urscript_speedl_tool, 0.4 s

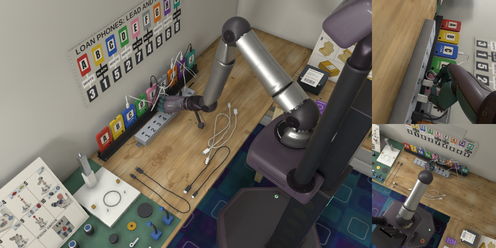R -96 1097 1054, -44 49 75, -89 -10 -45, 0, tips 18 35 107, 18 57 108, 6 43 74, -10 40 66, -22 39 60. Base. Camera 1168, 0 76 65, 100 0 0

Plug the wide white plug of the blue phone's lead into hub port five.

speedl(in_tool([0.017, 0.002, 0.009, 0.00, -0.01, 0.01]), a=5)
rq_move(254)
set_thumb([0.001, 0.002, -0.004])
set_index([0.003, -0.011, -0.004])
set_middle([-0.001, -0.001, -0.006])
set_ring([0.000, -0.001, -0.006])
set_little([0.002, 0.000, -0.005])
set_base([0.000, 0.000, 0.000])
